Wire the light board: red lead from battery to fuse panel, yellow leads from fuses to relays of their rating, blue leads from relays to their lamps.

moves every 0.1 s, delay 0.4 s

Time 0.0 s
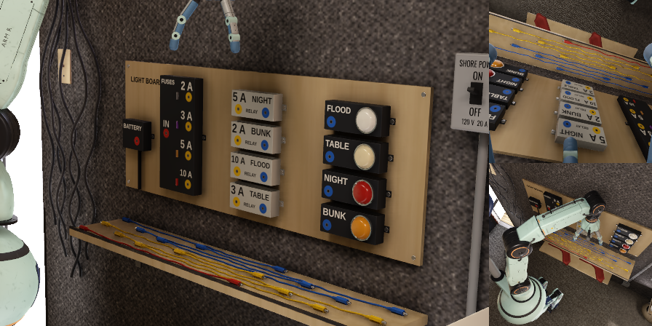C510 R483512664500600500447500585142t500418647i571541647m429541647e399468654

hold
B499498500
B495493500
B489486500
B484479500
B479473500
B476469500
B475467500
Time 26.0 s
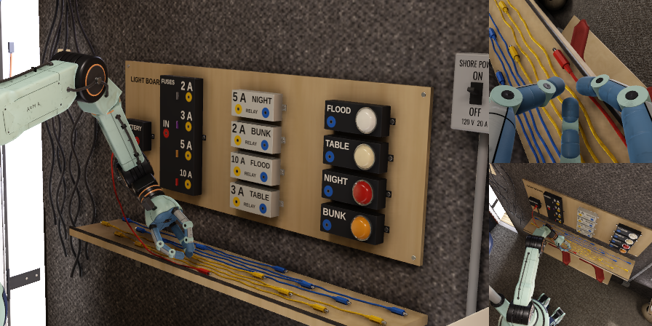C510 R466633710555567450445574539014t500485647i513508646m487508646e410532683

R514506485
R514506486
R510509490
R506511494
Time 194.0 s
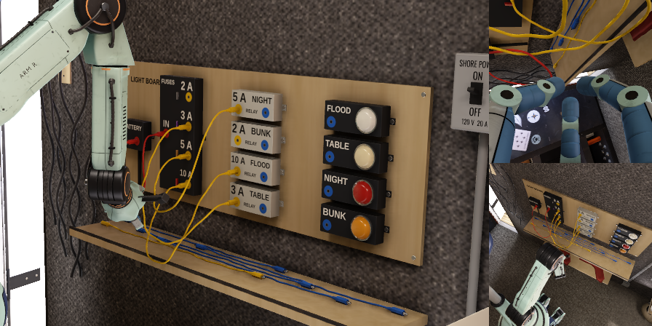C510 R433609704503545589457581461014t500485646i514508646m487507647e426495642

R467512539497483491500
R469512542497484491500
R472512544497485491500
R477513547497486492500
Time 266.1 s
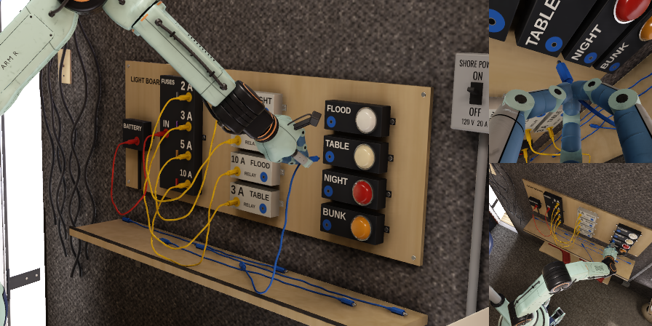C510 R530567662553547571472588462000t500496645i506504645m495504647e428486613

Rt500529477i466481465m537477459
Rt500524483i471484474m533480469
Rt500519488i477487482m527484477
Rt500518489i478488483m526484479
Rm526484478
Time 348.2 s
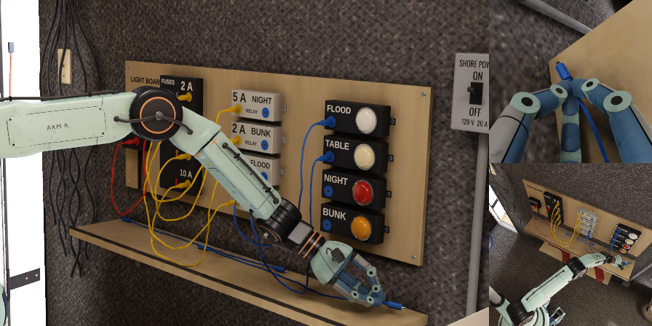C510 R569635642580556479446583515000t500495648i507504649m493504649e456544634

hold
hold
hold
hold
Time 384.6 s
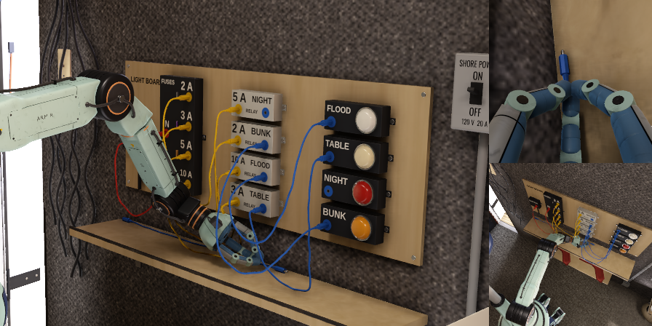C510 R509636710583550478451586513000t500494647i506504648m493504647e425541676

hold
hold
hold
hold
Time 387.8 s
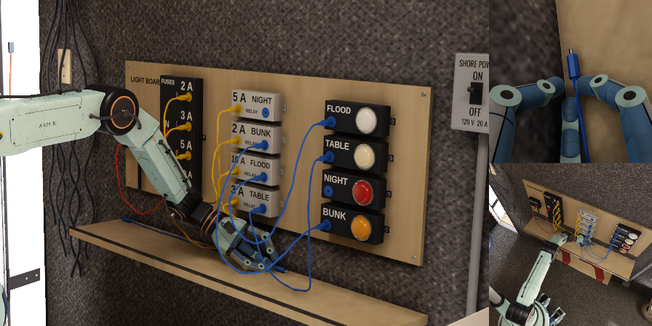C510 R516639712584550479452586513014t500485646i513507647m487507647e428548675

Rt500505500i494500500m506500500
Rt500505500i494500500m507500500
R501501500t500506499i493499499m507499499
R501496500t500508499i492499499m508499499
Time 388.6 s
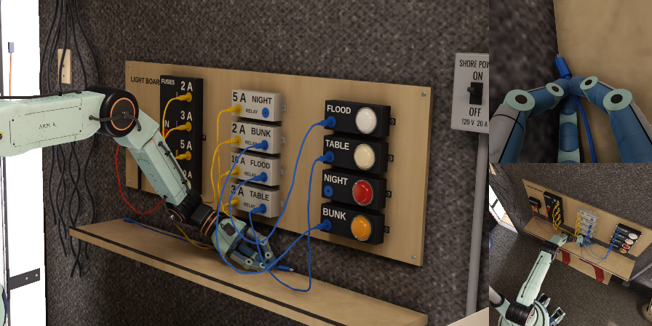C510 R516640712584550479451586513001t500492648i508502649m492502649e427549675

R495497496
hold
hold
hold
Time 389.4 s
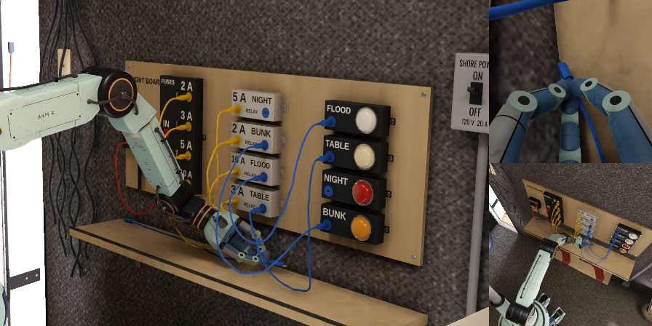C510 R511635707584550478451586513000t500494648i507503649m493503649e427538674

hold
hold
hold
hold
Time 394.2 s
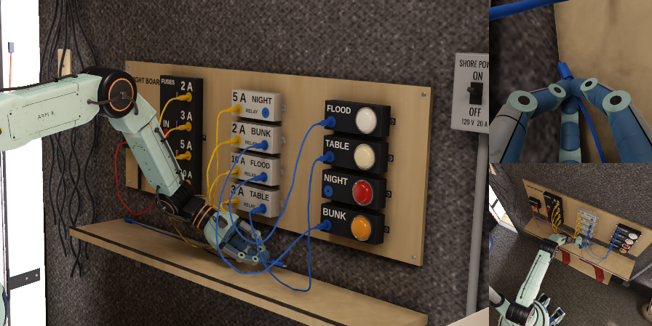C510 R511635707584550478451586513000t500494648i507503649m493503649e427538674

R489486447494503508500
R494483446496503509500
R500481446499503512500t500540462
R504479446502502514500
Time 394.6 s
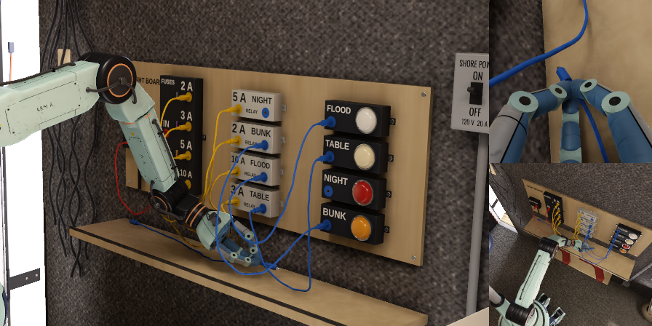C510 R506633694581553473447585507000t500495647i506503648m495503648e427529670

R509477447506500514500
R513476449508499513500
R517474451510498511500t500538465i454474441m545473441
R520473452512497508500t500534471i457475451m542474451
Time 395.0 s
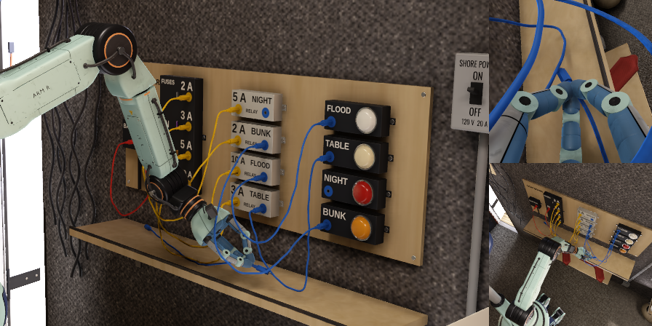C510 R503626671572561468436577504000t500496647i506503648m495504648e429513659

R523473454513495505500t500530477i462478461m538477461
R524474458513493503500t500525483i467481471m533480471
R520479469511494500500t500522486i470482476m530482476
R514486481507496498500t500524484i468481472m532480472
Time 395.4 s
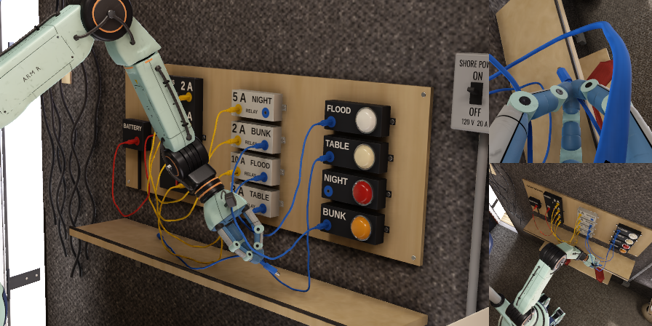C510 R508616650560577477423563510000t500497647i506504648m495504648e429497639

R510490482506497498500t500528479i464479465m536478465
R511488479509496498500t500532475i460477458m540476458
R512487477511495499500t500535471i457475451m542474451
R516483474514494498500t500538467i455474444m545473444
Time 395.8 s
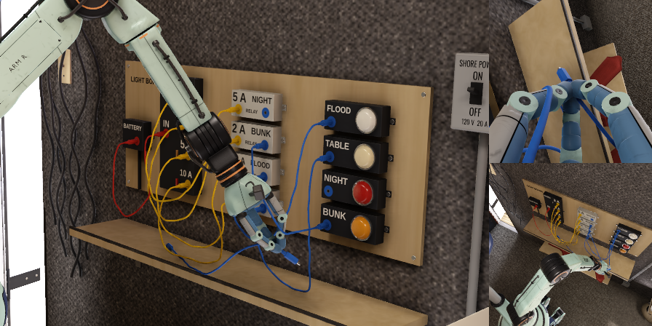C510 R518606634557582495419557514000t500496647i506504649m495504649e428488623

R527472465519490494500t500540462i454473436m546472436
R538461449521487489500
R541459436521486484500
R498501494500501501500t500539464i454472437 B500500500
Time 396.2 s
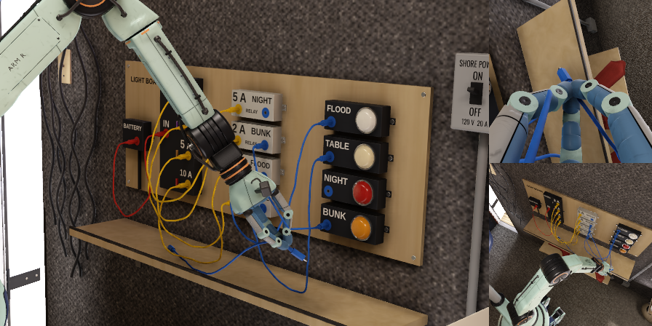C510 R520604631559581496420559509000t500496647i506504649m495504649e428487621

R492507499500505504500t500538464 B500500500
R490505529
R495504527503498501500
hold
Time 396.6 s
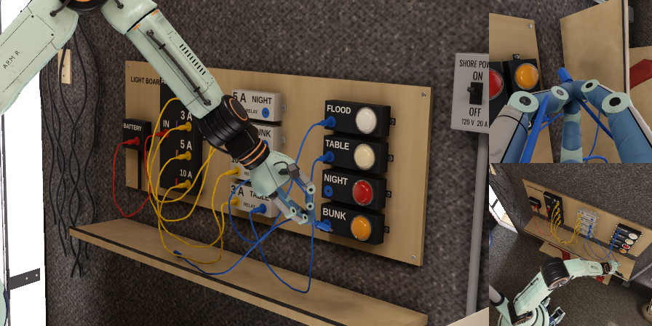C510 R533589631568571519427569502000t500498646i505504648m495505649e427486614

Rt500538465i454472439m546472438
Rt500534471i457474449m543473448
R499501503501499500500t500530477i461476459m539476459
Rt500525483i466479469m534479468
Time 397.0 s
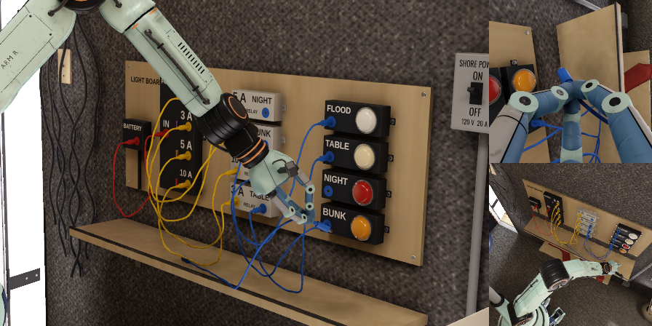C510 R531591631566574513425567504000t500497646i506504648m495505649e427485616

Rt500521487i470482475m530481475
hold
Rt500523485m530481474
R500500500t500524484i469481473m531481473
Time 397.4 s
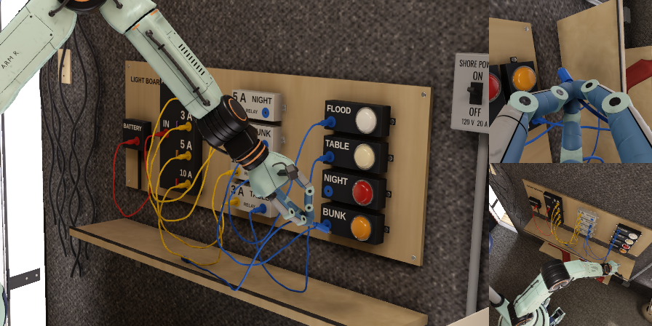C510 R531591631566573515425566505000t500497646i506504649m495505649e427486616

Rt500528480i464479466m535478466
Rt500531476i461477459m539476459
Rt500532475i460477458m539476458
Ri460476457m540475457
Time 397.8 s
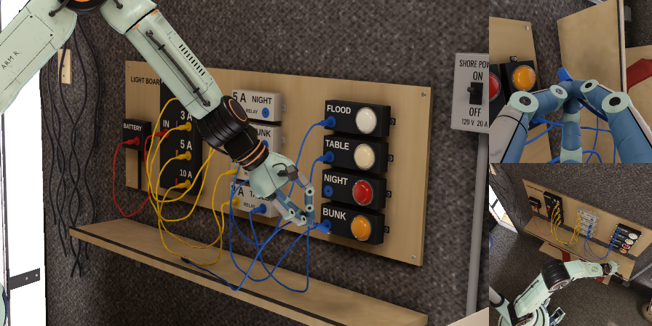C510 R531591631566573516425566505000t500496647i506504649m495504649e427486616

Rt500533474i459476456m541475455
Rt500533473i459475454m541475454
Rt500534472i458475452m542474452
Rm542474451
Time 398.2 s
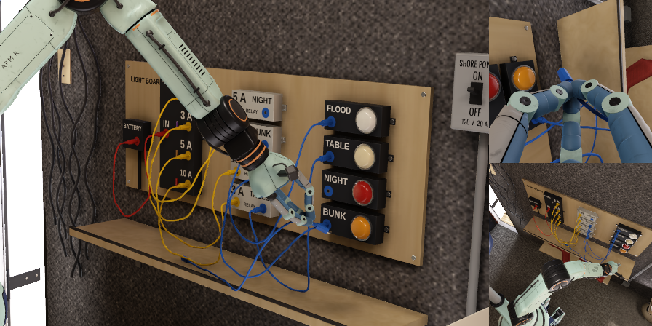C510 R531591631566573516425566505000t500496647i506504649m495504649e427486616

Rt500534471i457475450m542474450
hold
Rt500534472i458475452m542474451
Rt500529478i462477461m538477461
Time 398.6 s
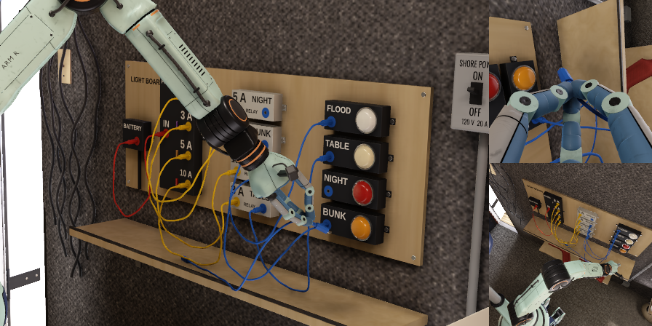C510 R531591631566573516425566505000t500497647i506504649m495504649e427486616

Rt500524484i467480471m533480471
Rt500521486i470482475m530481475
Rt500522485m530481474
Rt500523485i469481473m531480473
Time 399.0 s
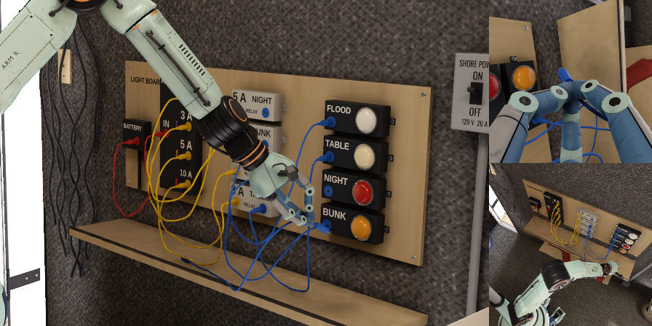C510 R531591631566573516425566505000t500497646i506504649m495504649e427486616

Rt500527481i464479466m535478466
Rt500531476i461477459m539476459
Rt500533474i459476455m541475455
Rt500533473i459475454m541475453
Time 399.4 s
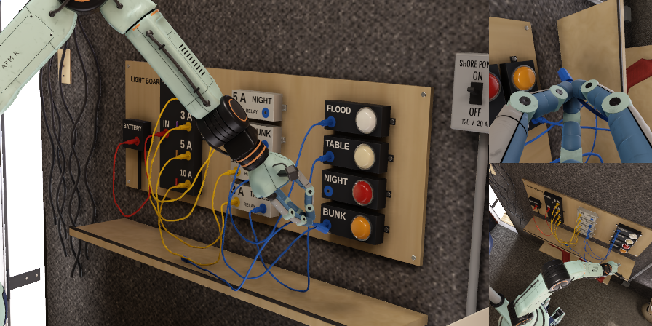C510 R531591631566573516425566505000t500496647i506504649m495505649e427486616

Ri458475453m542474452
Rt500534472i457475451m542474451
Rt500535471i457474450m543474449
hold
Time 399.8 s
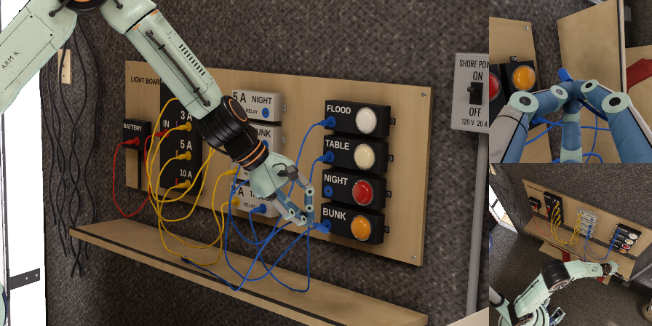C510 R531591631566573516425566505000t500497647i506504649m495505649e427486616

Rt500533473i458475453m542474452
Rt500528479i462477463m537477463
Rt500523484i468481472m532480472
Rt500521486i470482475m530481475
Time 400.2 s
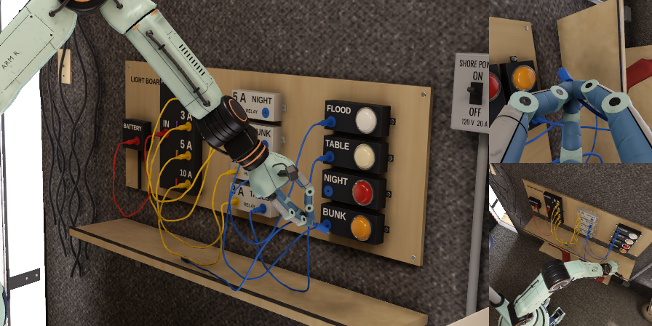C510 R531591631566573516425566505000t500497646i506504649m495505649e427486616

Rt500522485i469481473m531481473
Rt500523484i468481472m532480472
Rt500527481i464478466m536478466
Rt500531477i461476459m539476459
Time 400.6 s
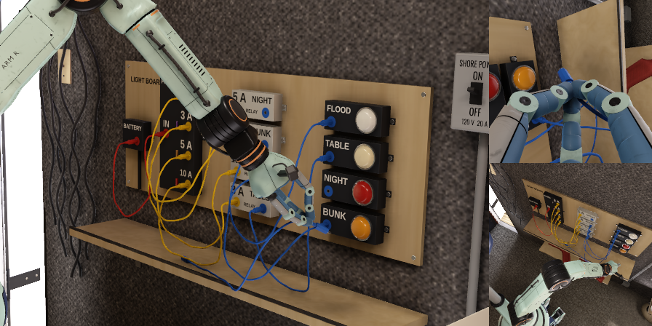C510 R531591631566573516425566505000t500497647i506504649m495505649e427486616

R500499500t500533474i458475454m541474454
R501493498501499499500t500533473i458475453m542474452
R503485494502498498500t500534472i457475451m542474451
R512480487504495497500t500534471i457474450m543474449
R524478481506492495500
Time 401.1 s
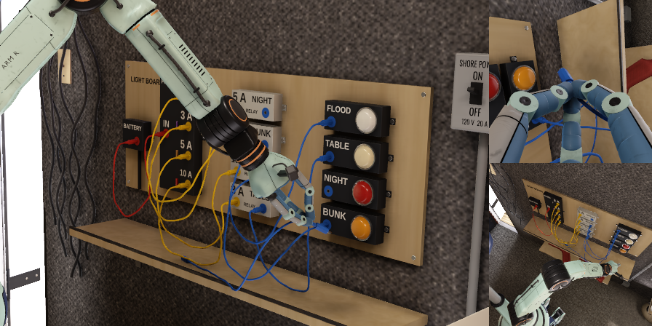C510 R531591631566573516425566505000t500497647i506504649m495505649e427486616

R536480478508490493500t500531475i460476456m540475456
R543482481510488491500t500526481i465479466m535478466
R538485489510489491500t500525483i466479469m533479469
R529488499508491492500t500529479i462477462m538476462
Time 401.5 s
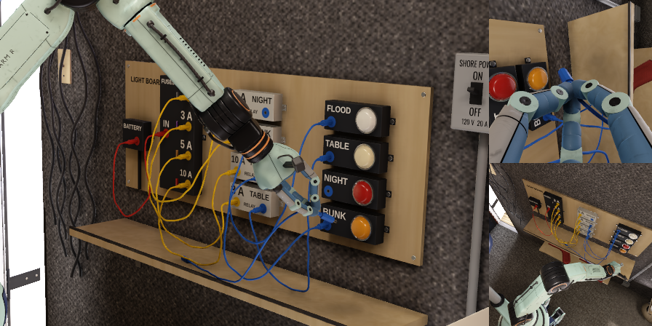C510 R534584628568570523427569504000t500497646i506504649m495505649e426484613

R518489510506492493500t500532474i459475454m541474454
R510491518506492494500t500535470i456474447m544473447
R500495525507492494500t500536469i456473446m544473445
R489503529507492493500t500536468i455473444m544473444
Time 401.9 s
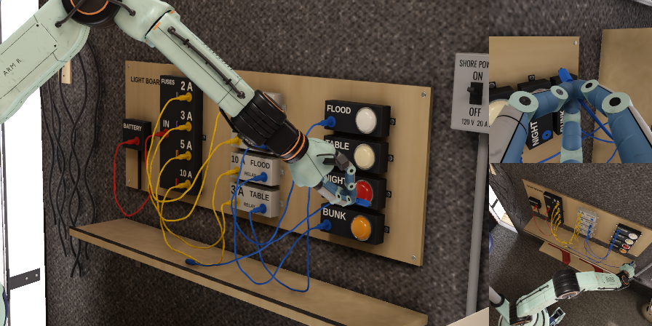C510 R551577622570558542435576502000t500497646i506504649m495505649e435491605

R478510531508491492500m544472443
R470515532509490492500t500536468i455473443
R466518533507491494500t500539464i454472437m546471436
R465520533504494497500
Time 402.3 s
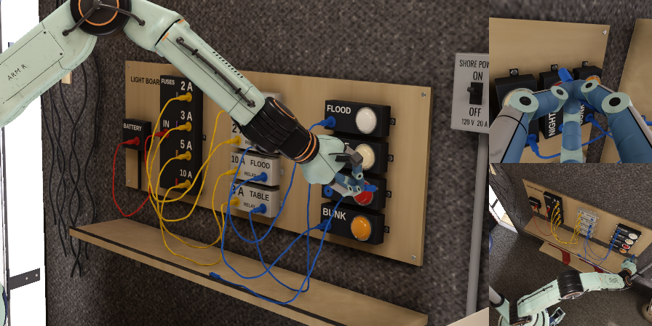C510 R553574631568548555442581502000t500497646i506504649m495505649e439496604

R469518532502497498500
R474515532
R482511529t500536468i455473444m544472443
R490506525t500532474i459475454m541474453
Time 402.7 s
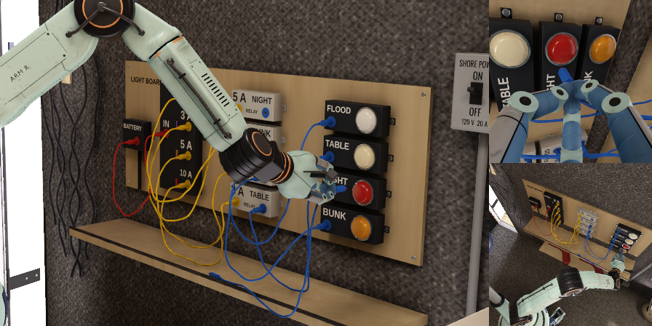C510 R540580645565534568450586504000t500498646i506504649m495505649e439497607

R496503516500499501500t500527480i463478464m537477463
R499501506t500522486i469481473m531480473
Ri469481474
Rt500523485i468480472m532480472
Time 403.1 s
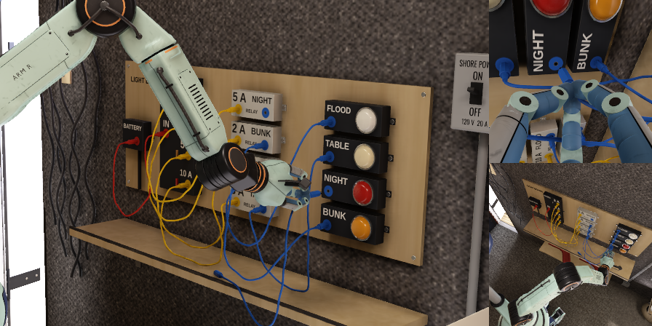C510 R530586658564533569451587505000t500497646i506504649m495505649e438496613

Rt500524484i467480471m532479471
Rt500528480i463478464m536477464
Rt500531476i460476458m540475457
Rt500532475i459476456m540475456
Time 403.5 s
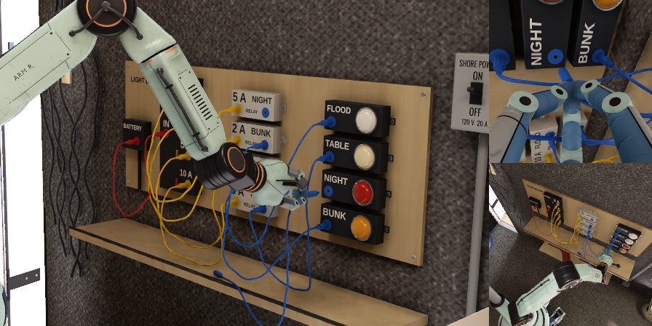C510 R529586661563533570450587504000t500496647i506504649m495505649e438496615

Rt500532474i459475455m541475455
Ri459475454m541474454
Rt500533473i458475452m542474452
Rt500533472i457474451m542474450
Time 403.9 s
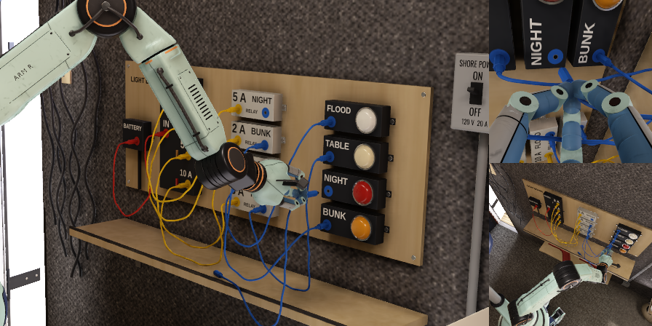C510 R529586661563533570450587504000t500497646i506504649m495505649e438496615

Rt500534472i457474450m543473449
Rt500534471i456474448m543473448
Rt500535470i456473446m544473446
Rt500535469i456473445m544472444
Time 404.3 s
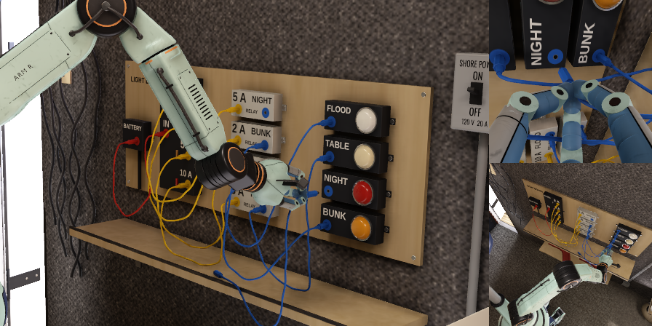C510 R529586661563533570450587504000t500497646i506504649m495505649e438496615

Rt500536468i455473443m544472443
R501500501t500537467i455473441m545472441
R506500504500501500500t500537466i454472440m545472439
R512499507i454472439m546471438
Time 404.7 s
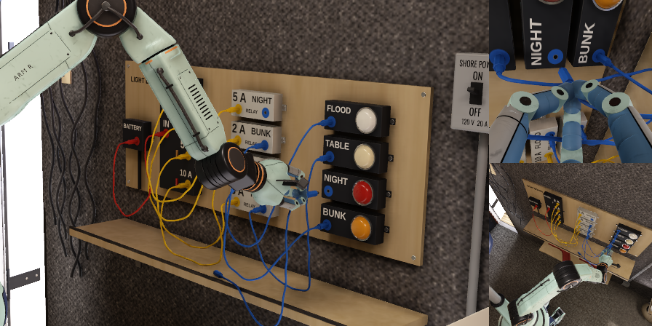C510 R529586661563533570450587504000t500498646i506504649m495505649e438496615

R512499508t500538465i454472437m546471437
R509500506t500538464i454472436m546471435
R505500504
R503500503
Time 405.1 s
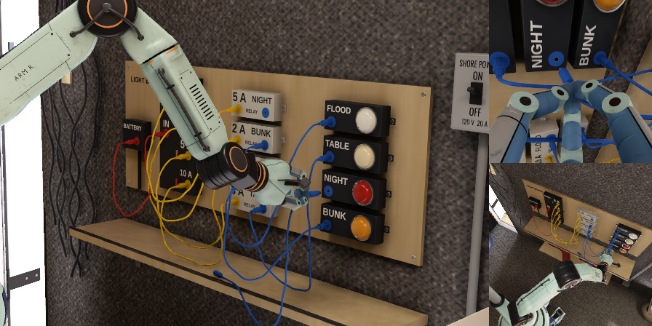C510 R531586662564533569450586505000t500498646i506505649m495505649e438497615

R502499502t500537467i454472440m545471439
R502500502t500533473i457474450m543473449
R502500502t500528479i461476460m539475460
Rt500523484i466479469m533478469
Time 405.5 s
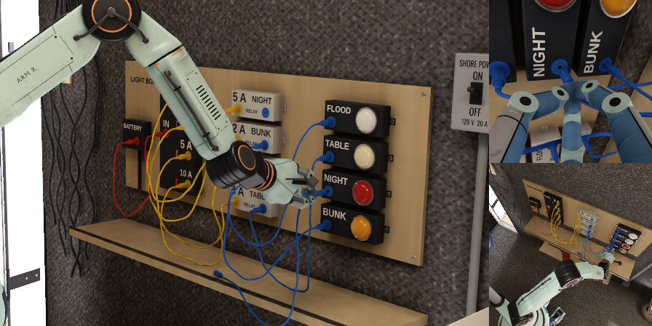C510 R534586664564533569450586505000t500498645i506505649m495505649e440498617

R501500501t500522485i468480471m532479471
Rt500526481i464478465m536477465
Rt500530477i460476458m539475458
Rt500533473i457474451m542473451
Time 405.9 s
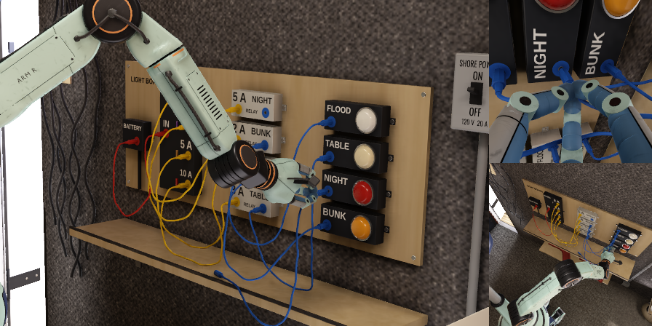C510 R535586665564533569450586505000t500498646i506505649m495505649e440499617

Rt500536468i455473443m545472443
Rt500538464i454472436m546471435
hold
R501500502
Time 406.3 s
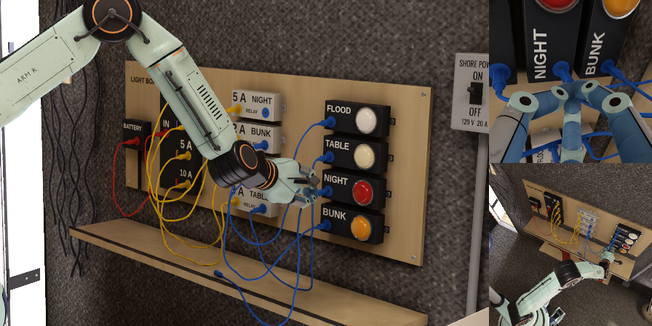C510 R535586665564533569450586505000t500498646i506505649m495505649e440499617

R504500504t500537465
R506500506
R508500507
R509499508
R509499509m546470436
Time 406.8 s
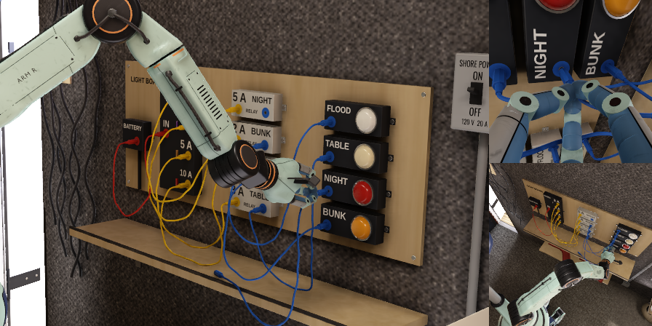C510 R535586665564533569450586505000t500499645i506505649m495506649e440499617

R508500508500501500500
hold
hold
R505500504t500536466
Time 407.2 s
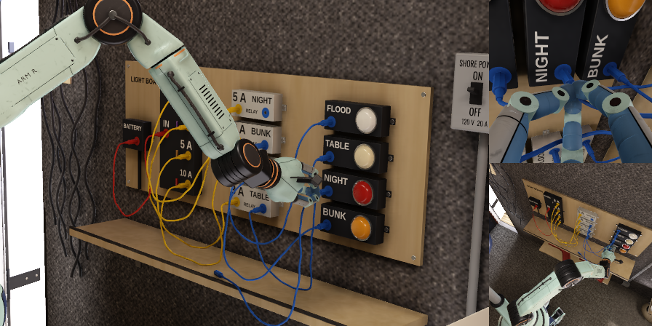C510 R537586667564534569450586504000t500499645i506505649m496506649e441500618

R501501501
R499501499
R498501498
R498500498
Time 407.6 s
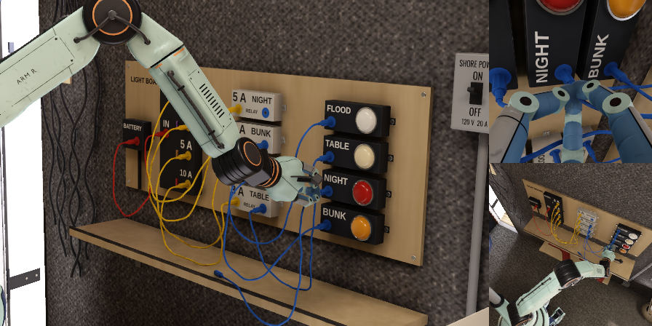C510 R537586667564534569449586504000t500499645i506505649m496506649e440500618

Rt500534471i455472444m544472444
Rt500535468i454472440m545471439
Rt500537466i454471436m546470436
Ri454472437
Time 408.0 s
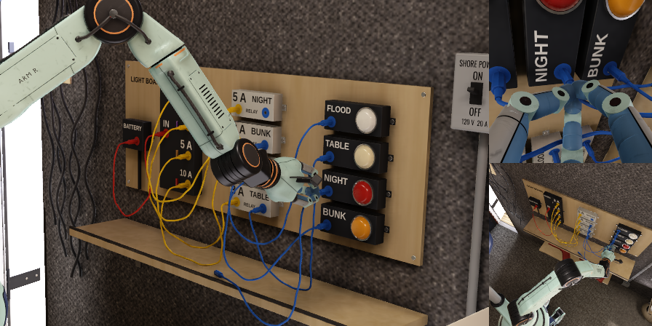C510 R536586666564534569450586505000t500499645i506505649m495506649e440499618

R499500499t500528476i460475453m540474453
R500500500t500508492i481487482m518487482
R499500499t500489500i503500496m496500496
R498499497t500487502i508503498m491502498
R492496489i508504499m491503499
R484494481500499500500t500494502i507505500m493504500
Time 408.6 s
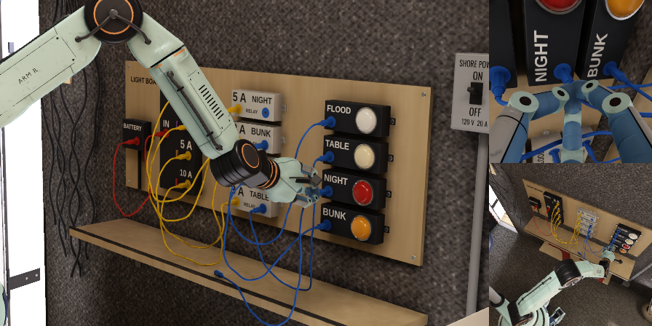C510 R536586666564533569450586505000t500498645i506505649m495506649e440499618

R476497477498496500500i502502500m497502500
R469502475497492499500m500500501
R463509476495488499500i499499501
R460515479494484499500
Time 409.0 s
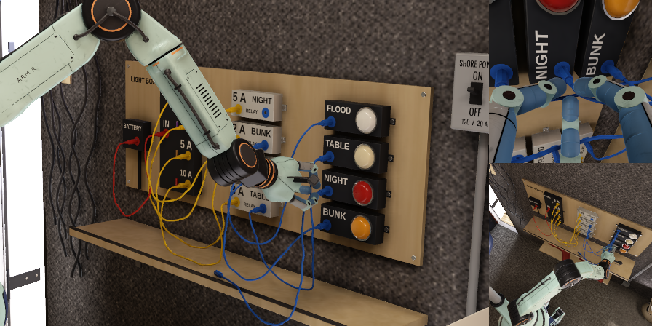C510 R534585663564533569450586505013t500486647i513507646m488507646e439498617

R459521486493481499500
R459526493492480499500i499500500
R462530501491479499500
R465533507491478499500
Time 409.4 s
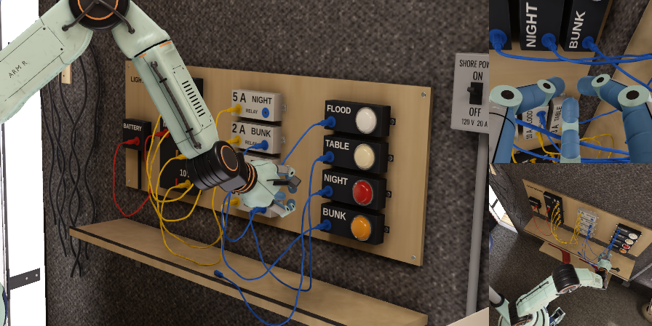C510 R520587653555537575451587493015t500485647i514508647m486508647e436493611

R468536513491477498500
R473537518491477498500
R478538523491478499500
R482538526491479499500
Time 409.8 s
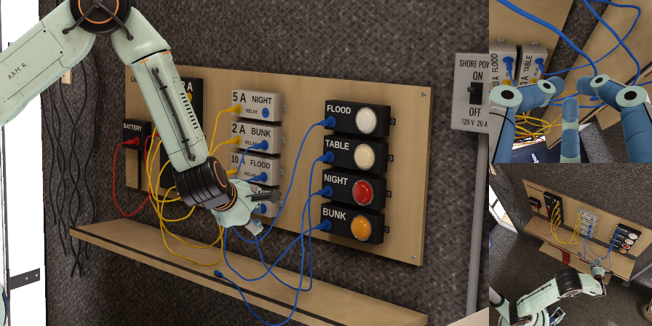C510 R502599651533545583459586469015t500485647i513508647m487508647e438495606

R487536531491480498500
R493535534492482498500
R501530534494485499500
R508524532495488499500
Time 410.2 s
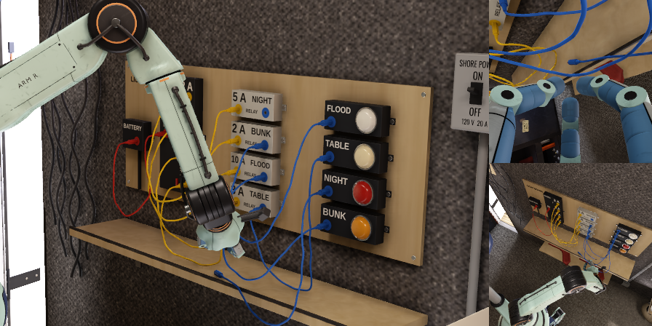C510 R490615659507556583476581447015t500485647i513508647m487508647e444503610

R513516527496492499500
R514509521497494499500
R509504511
hold
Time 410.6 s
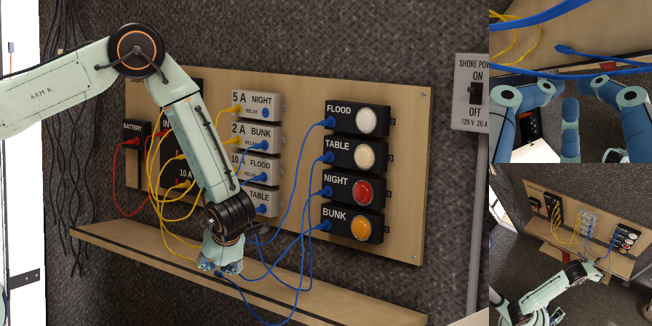C510 R488629673488564576493575435015t500485647i513508647m487508647e450514620

hold
hold
hold
hold
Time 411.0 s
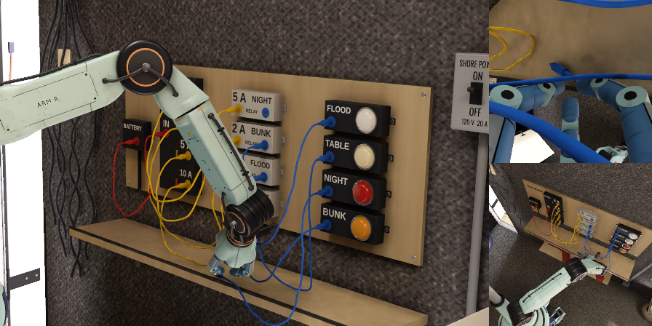C510 R492633681483567572499573432015t500485647i513508647m487508647e452522625

hold
hold
hold
hold
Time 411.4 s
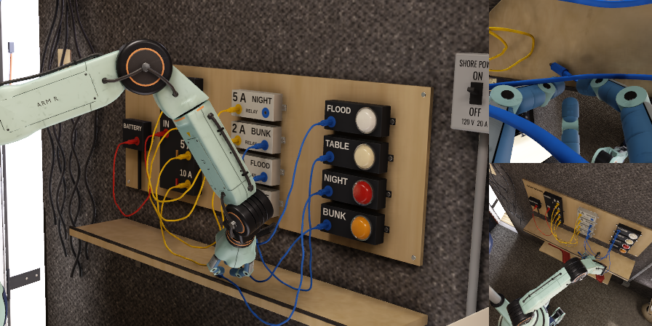C510 R492633681483567572498573432015t500485647i513508647m487508647e452522625

hold
hold
hold
hold
